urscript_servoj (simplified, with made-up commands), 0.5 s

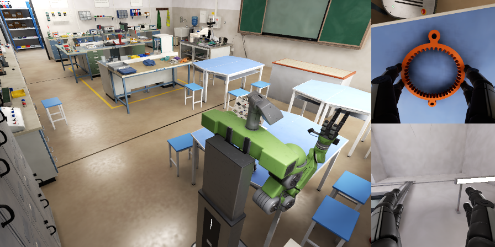R joints 5 -31 78 98 -4 47 -9, 326 -240 763, -8 -8 99, -99 -8 -9, 126, tips 18 -74 147, 18 74 147, -18 74 147, -18 -74 147. L joints 9 -12 37 83 128 137 37, 446 253 22, 0 0 -100, -12 99 0, 120, tips 19 68 148, 18 -68 147, -18 -67 147, -18 66 148. Torso joints 693. Base. Camera -732 -520 1233, 49 70 -51, 82 -57 0
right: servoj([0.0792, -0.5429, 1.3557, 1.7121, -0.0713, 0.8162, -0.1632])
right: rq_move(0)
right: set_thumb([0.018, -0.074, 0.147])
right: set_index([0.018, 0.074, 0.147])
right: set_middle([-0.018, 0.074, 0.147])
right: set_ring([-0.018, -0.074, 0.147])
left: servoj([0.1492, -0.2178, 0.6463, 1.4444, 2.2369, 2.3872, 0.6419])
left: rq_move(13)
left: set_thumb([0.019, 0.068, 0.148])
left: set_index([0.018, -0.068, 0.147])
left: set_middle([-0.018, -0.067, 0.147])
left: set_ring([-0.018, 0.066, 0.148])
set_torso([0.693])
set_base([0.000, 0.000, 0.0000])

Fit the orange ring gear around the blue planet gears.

right: servoj([0.0783, -0.5424, 1.3557, 1.7115, -0.0718, 0.8163, -0.1637])
left: servoj([0.2905, -0.1658, 0.8167, 1.3426, 2.0546, 2.6293, 0.5476])
left: rq_move(43)
left: set_thumb([0.018, 0.043, 0.151])
left: set_index([0.018, -0.028, 0.150])
left: set_middle([-0.018, -0.028, 0.150])
left: set_ring([-0.018, 0.027, 0.150])
